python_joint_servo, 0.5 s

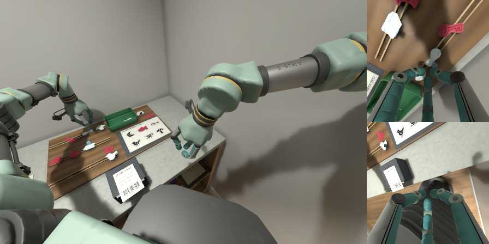R joints 118 11 -100 118 -88 64 -6, 338 93 200, -1 33 -94, 4 -94 -33, 11, tips 0 -14 147, 12 7 147, -12 7 147. L joints 104 73 -114 56 -111 100 71, 431 677 73, 0 1 -100, -50 87 1, 11, tips 0 14 147, 12 -7 147, -12 -7 147. Torso joints 297. Base. Camera 105 26 538, 71 21 -67, 28 -96 0
right.servo_j([2.067, 0.190, -1.745, 2.065, -1.541, 1.125, -0.111])
right.gripper.move(0.011)
right.move_thumb(0.000, -0.014, 0.147)
right.move_index(0.012, 0.007, 0.147)
right.move_middle(-0.012, 0.007, 0.147)
left.servo_j([1.808, 1.269, -1.991, 0.971, -1.945, 1.737, 1.237])
left.gripper.move(0.011)
left.move_thumb(0.000, 0.014, 0.147)
left.move_index(0.012, -0.007, 0.147)
left.move_middle(-0.012, -0.007, 0.147)
torso.move(0.297)
base.move(0.000, 0.000, 0.000)

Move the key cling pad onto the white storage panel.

right.gripper.move(0.012)
left.servo_j([1.813, 1.283, -1.992, 0.975, -1.951, 1.742, 1.233])
left.gripper.move(0.012)
left.move_thumb(0.000, 0.013, 0.146)
base.move(0.000, 0.000, -0.005)
